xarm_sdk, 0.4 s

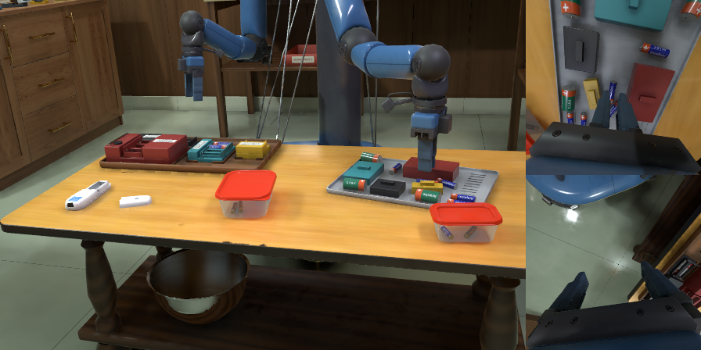R 389 -78 106, 11 5 -99, 12 99 6, 94. L 169 737 56, 0 -1 -100, -86 -50 0, 16. Base. Camera 1022 1619 505, -42 -83 -36, -88 47 -6
right.set_servo_cartesian([389.4, -78.0, 106.3, 176.5, 5.8, 172.5])
right.set_gripper_position(850)
left.set_servo_cartesian([168.9, 736.8, 55.9, 179.7, -0.4, -59.7])
left.set_gripper_position(144)
base.move(0.0, 0.0, 0.0)

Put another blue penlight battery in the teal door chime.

right.set_servo_cartesian([389.4, -77.9, 106.3, 176.5, 5.8, 172.5])
left.set_servo_cartesian([171.2, 736.4, 36.6, 180.1, 0.1, -59.3])
left.set_gripper_position(198)
base.move(0.0, 0.1, 0.0)
